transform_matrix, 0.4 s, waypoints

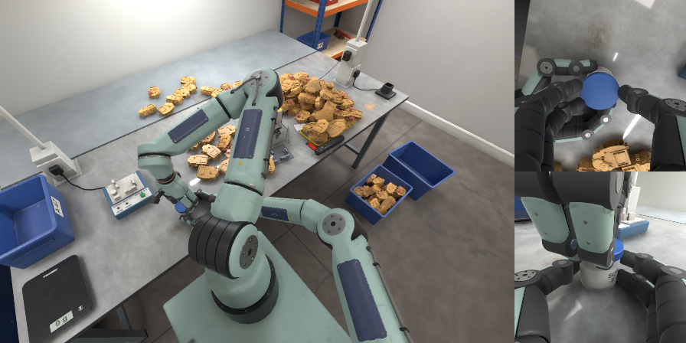R 49 551 28, -73 66 -21, 67 74 0, 49, tips 0 -38 177, 15 34 177, -15 33 177. L 42 556 73, 0 0 -100, -46 89 0, 49, tips 0 37 176, 15 -34 178, -15 -34 177. Camera 16 57 827, 37 47 -80, 78 -62 0
right matrix: -0.153 0.671 -0.725 0.049 0.143 0.741 0.656 0.551 0.978 -0.003 -0.209 0.028; gripper: 0.049; thumb: 0.000 -0.038 0.177; index: 0.015 0.034 0.177; middle: -0.015 0.033 0.177
left matrix: -0.886 -0.464 0.001 0.042 -0.464 0.886 0.003 0.556 -0.002 0.002 -1.000 0.073; gripper: 0.049; thumb: 0.000 0.037 0.176; index: 0.015 -0.034 0.178; middle: -0.015 -0.034 0.177

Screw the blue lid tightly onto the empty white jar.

right matrix: -0.153 0.667 -0.729 0.049 0.142 0.745 0.652 0.551 0.978 -0.003 -0.209 0.027; gripper: 0.034; thumb: 0.000 -0.010 0.168; index: 0.015 0.016 0.173; middle: -0.015 0.014 0.172
left matrix: -0.879 -0.477 -0.003 0.042 -0.477 0.879 0.007 0.557 -0.001 0.007 -1.000 0.071; gripper: 0.033; thumb: 0.000 0.011 0.168; index: 0.015 -0.014 0.173; middle: -0.015 -0.014 0.173
